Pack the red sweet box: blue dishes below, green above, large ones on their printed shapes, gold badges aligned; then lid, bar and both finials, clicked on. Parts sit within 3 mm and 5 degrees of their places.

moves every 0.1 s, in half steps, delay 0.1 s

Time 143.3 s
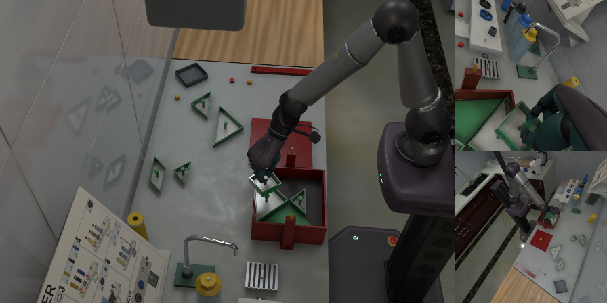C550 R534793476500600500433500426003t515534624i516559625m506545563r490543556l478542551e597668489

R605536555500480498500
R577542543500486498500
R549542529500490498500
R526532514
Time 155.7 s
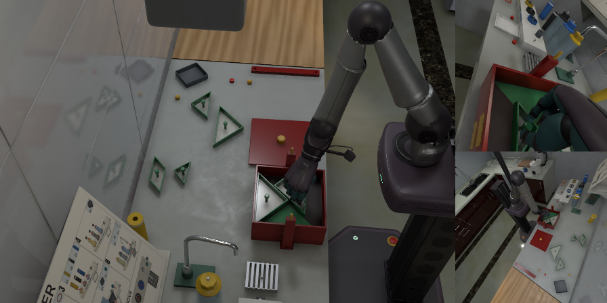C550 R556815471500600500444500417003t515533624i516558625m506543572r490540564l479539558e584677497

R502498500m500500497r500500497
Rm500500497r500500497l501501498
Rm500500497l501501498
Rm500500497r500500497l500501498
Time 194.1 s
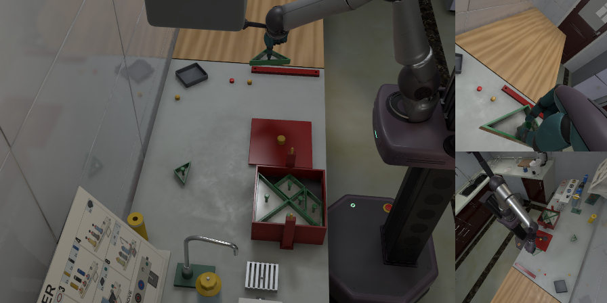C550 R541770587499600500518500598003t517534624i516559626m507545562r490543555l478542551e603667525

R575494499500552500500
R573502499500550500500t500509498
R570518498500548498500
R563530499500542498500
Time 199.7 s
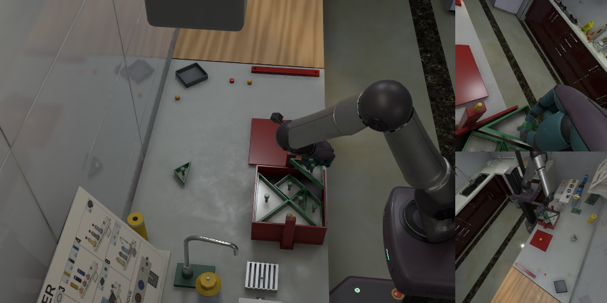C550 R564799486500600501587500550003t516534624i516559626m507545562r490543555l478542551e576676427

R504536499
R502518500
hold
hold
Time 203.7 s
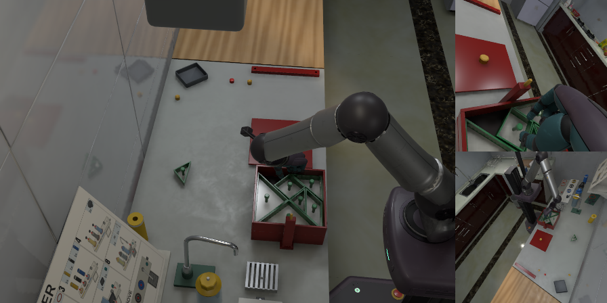C550 R539799484500600500572500570010t515529624i515565626m507543573r490540565l479539559e568683426

R354492509500456500500l500500501
R355498515500456502500
R356504523500456502500
R359508531500456502500
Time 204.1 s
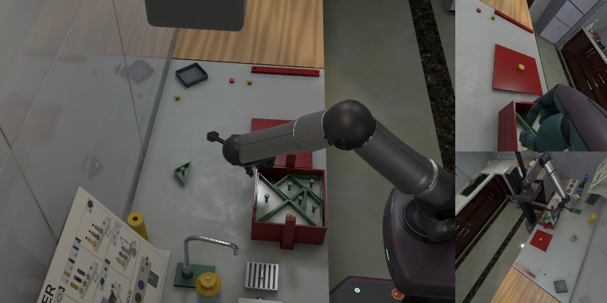C550 R516799486500600500554500584010t515529624i515565626m506543574r490541566l479539560e561689427

R360514541500456502500
R363518546500456502500e452572545
R366524554500456502500
R370530562500456502500
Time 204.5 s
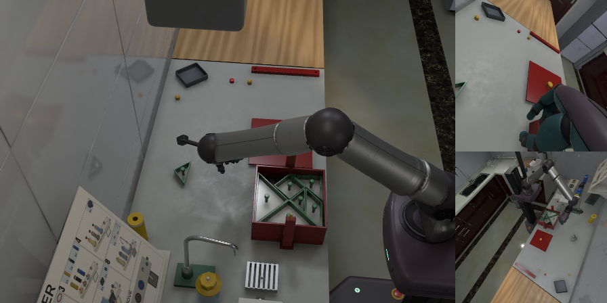C550 R494801493501600500532500595010t515529624i515565626m506543574r490541566l479539560e554700433

R374538567500458502500
R381546570500460502500
R391556571500464502500
R405564567500466502500
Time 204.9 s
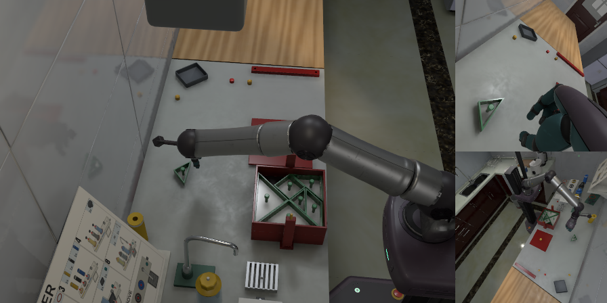C550 R473809504501600500509500600010t515529624i515565626m506543574r490541566l479539560e547717442

R431564553500474502500
R457558537
R479540521500492502500
hold
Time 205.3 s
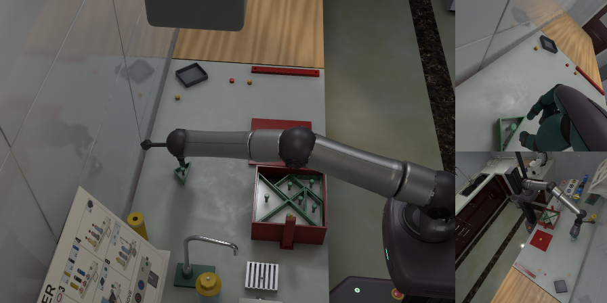C550 R465817510501600500499500600010t515529624i515565626m506543574r490541566l479539560e544733449

hold
hold
R502500500
hold
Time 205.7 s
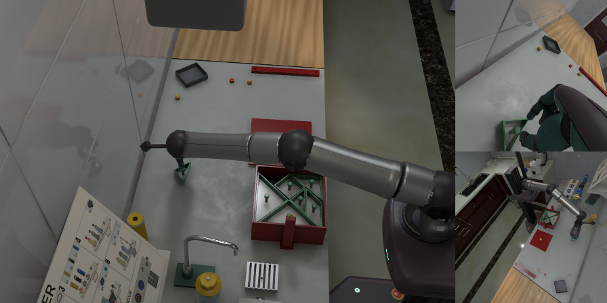C550 R465818510501600500499500600010t515529624i515565626m506543574r490541566l479539560e544735450

R502502500
R504510497500500502500
R504522497
R504536497
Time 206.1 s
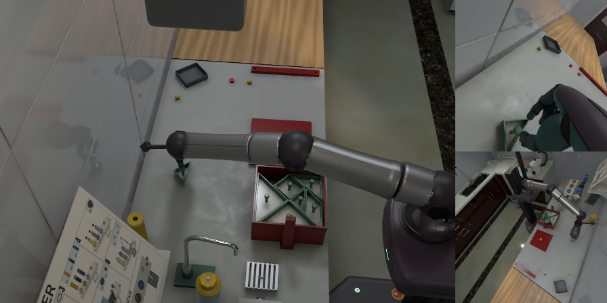C550 R465820510500600500499500600010t515529624i515565626m506543574r490541566l479539560e544735450

R504544497
R502544500
R502536500t500505500i500494500
R504524499
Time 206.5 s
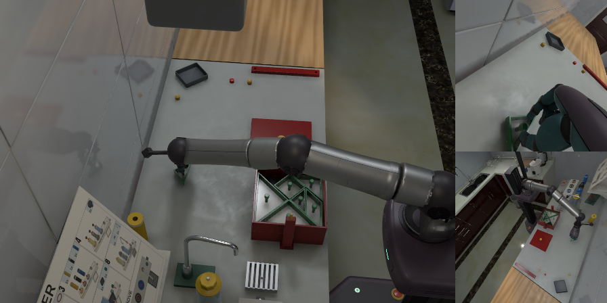C550 R465827510500600500499500600007t515531624i515563626m506543574r490541566l479539560e544740450

R502512500i501493500
Rt500504500i501495500
R502502500t500502499i501495498
Rt501507498i501491497m500500498r500500498l500500498
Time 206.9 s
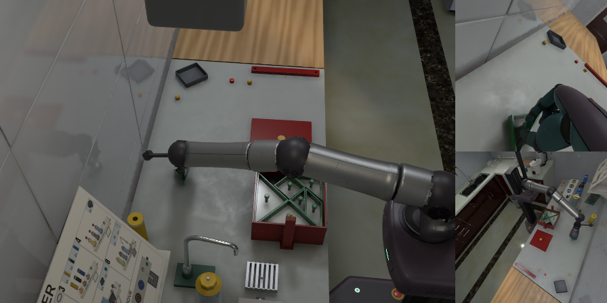C550 R465828510500600500499500600003t515533625i516559626m506544574r490541566l479539560e543742450

Rt501509497i501490496m501500497r500500497l501500497
Ri501491497
Rm500500497r500500497l501501497
Rm500500497r500500497
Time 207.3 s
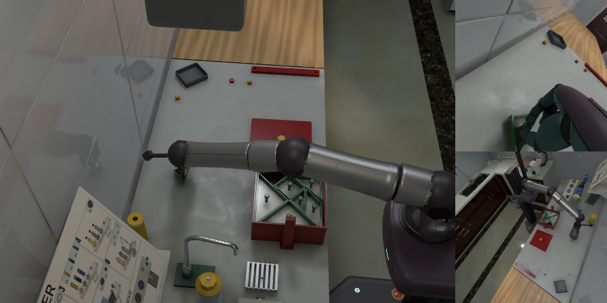C550 R465828510500600500499500600003t515534624i516559626m507544571r490540563l479539556e543742450

Rm500500497l500500498
R504496499m500500497r500500497l500500498
R504482499500498500500
R506462499m500500497r500501497l500501498
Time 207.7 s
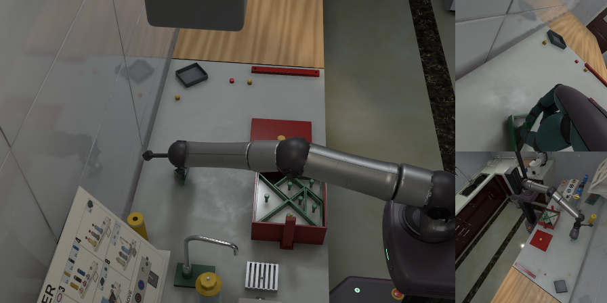C550 R465827510500600500499500600003t515533624i516559626m506544567r491540559l479540553e543741450

R508432499500494500500
R516406496500492500500m500500497l500501498
R527380494500484500500m500500497r499501498
R543368490500474500500
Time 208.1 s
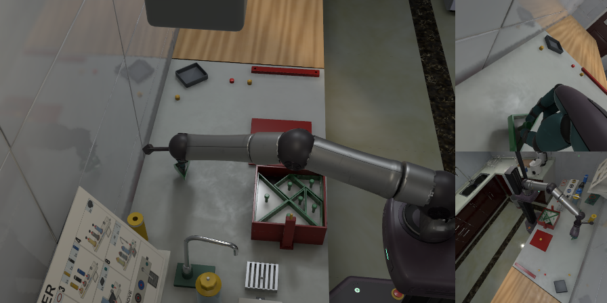C550 R467813510500600500493500600003t515534624i516559626m507544564r490542557l478541551e545728448

R559366487500464500500e561330487
R570372484500456500500e577332491
R578386482500452500500e589346499
R582402480500448500500
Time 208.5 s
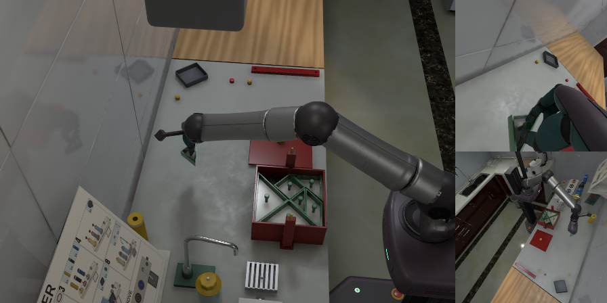C550 R476796508500600500474500597003t515534624i516559626m507544563r490542556l478541551e555701446

R586418479500446500500
R584430480500446500500
R586438481500446500500
R584446482500446500500
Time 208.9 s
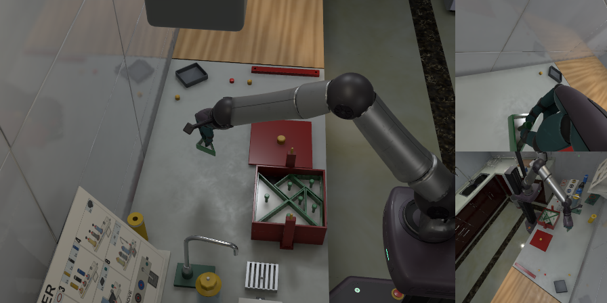C550 R488784505500600500448500585003t515534624i516559626m507544563r490542556l478541551e571684447

R584454482500446500500
R584460482500446498500
R584466482500446498500
R584468482500446500500
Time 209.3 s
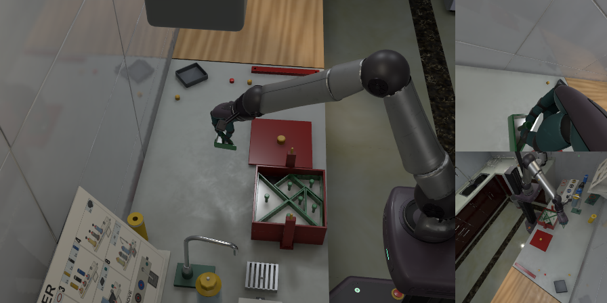C550 R501778502500600500425500567003t515534624i516559626m507544563r490542556l478541551e588674453

R584474482498446500500
R582478482498446500500
R582484482498448500500
R582488482500446500500
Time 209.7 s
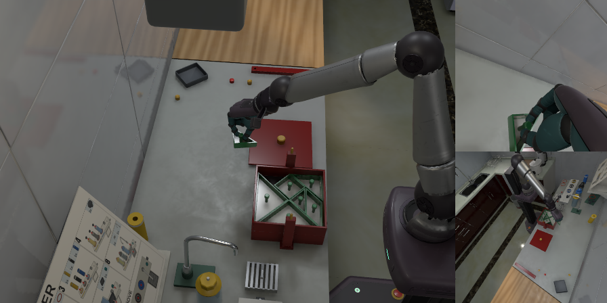C550 R516774499500600500408500540003t515534624i516559626m507544563r490542556l478541551e607671463

R582496482498446500500
R584504482498446500500e626538585
R584518484498446500500
R583534484498448502500
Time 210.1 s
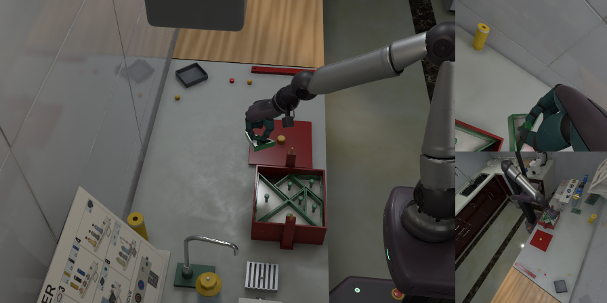C550 R527775496501600501401501515003t515534624i516559626m507544563r490542556l478541551e625675474

R573566485498454502500
R561596487498460500500
R541616490498472500500
R523616493
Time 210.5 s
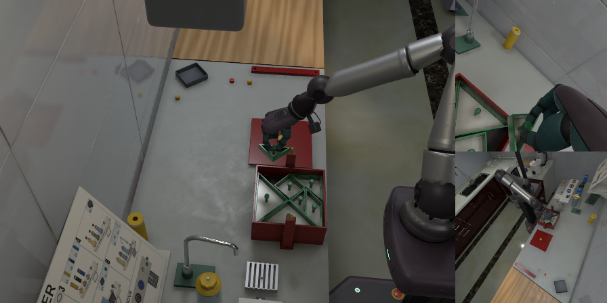C550 R537788494500600500400500493003t515534624i516559626m507544563r490542556l478541551e636686487

R511598494
R505574495
R504544497
hold
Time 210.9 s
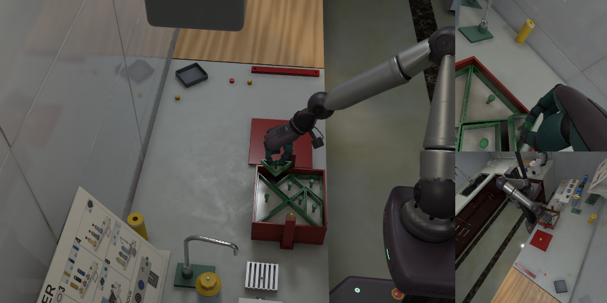C550 R538802494500600500401500489003t515534624i516559626m507544563r490542556l478541551e633693494

hold
hold
hold
R498504498
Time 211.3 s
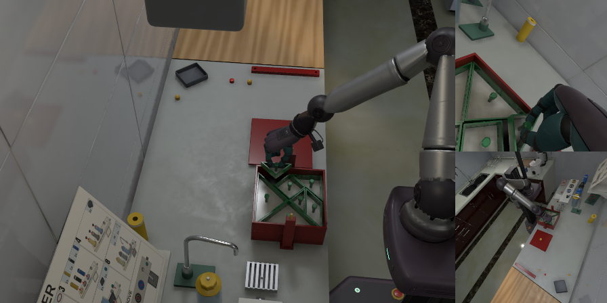C550 R538802494500600500401500490003t515534624i516559626m507544563r490542556l478541551e632693494

R496508499
R496514499
R496518501
R498520500
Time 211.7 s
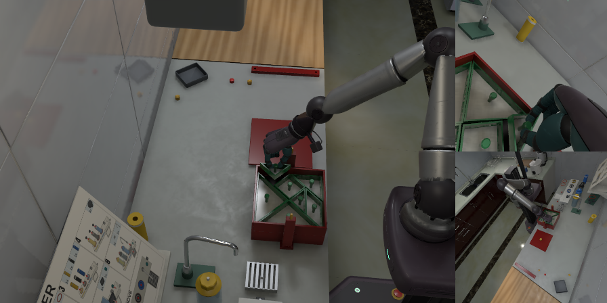C550 R537804494500600500401500490003t515534624i516559626m507544563r490542556l478541551e631694495

R498522502
R499522504
R499522504
R499520504
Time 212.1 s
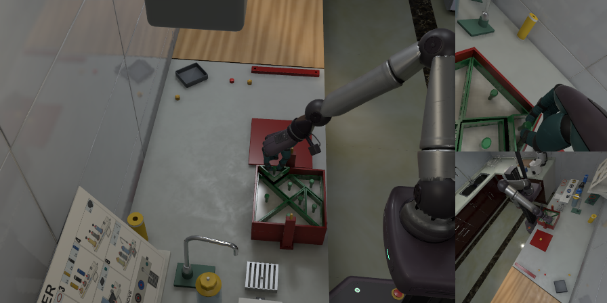C550 R537808495500600500401500490003t515534624i516559626m507544563r490542556l478541551e629697496

R500522500
R500522498
R502522498
R502520498
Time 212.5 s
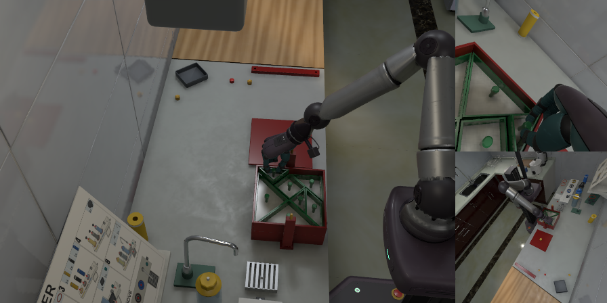C550 R537812495500600500401500490003t515534624i516559626m507544563r490542556l478541551e628699498

R502522498
R502520498
R500518498t502509498i501492498m500501500r500501500l500501500
hold
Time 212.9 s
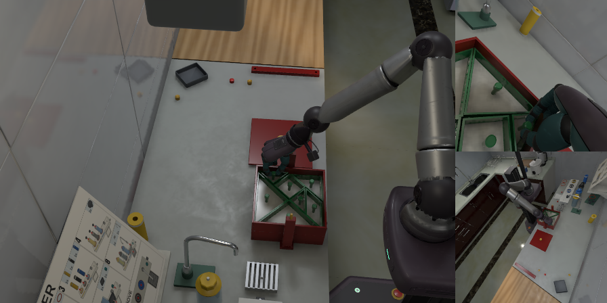C550 R537815495500600500401500490003t515534624i516559626m507544563r490542556l478541551e626701499

hold
hold
Rt501507498i501494498
R502500498t500502499i500498499
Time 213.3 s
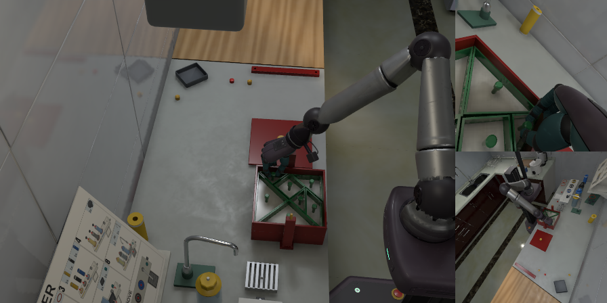C550 R537815495500600500401500490003t516534624i516559626m507545563r490543556l478542551e626701499

Rt500499500i500501500
R502498498t500497500i500503500
R503486493t500495500i499504500
R504474489t500499500i500501500
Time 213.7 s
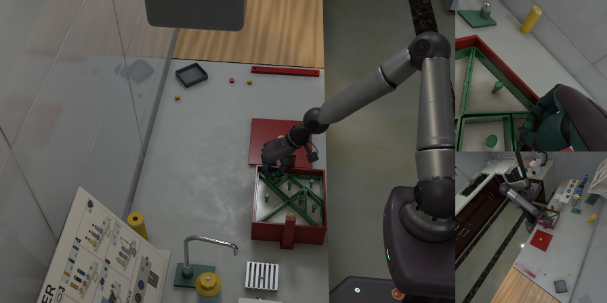C550 R537814494500600500401500490009t515530624i515562626m507545563r490543556l478542551e626701499

R508460473500498500500t500498500i499504500m500500502r500499502l500499501
R513452452500496500500m500501504r500499504l501498505
R519454422500494500500m500500505l500499503
R526460399500492500500m500499508r500499506l501499505
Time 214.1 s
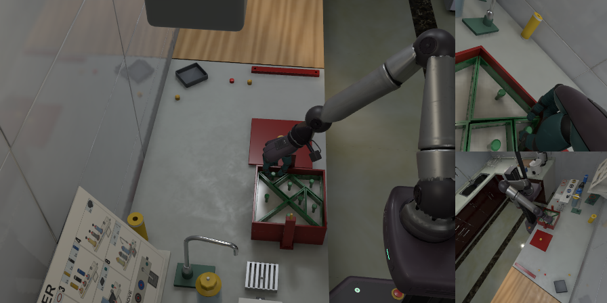C550 R539808487500600500401500488011t515529624i515566626m507545567r490542560l478540555e627694495

R531472382500490500500i500499500r500499505l501499504
R532482374500490500500m499499504r500499505
R532492376500490500500m499500502r500500502l500499502
R531498382500490500500r500500501
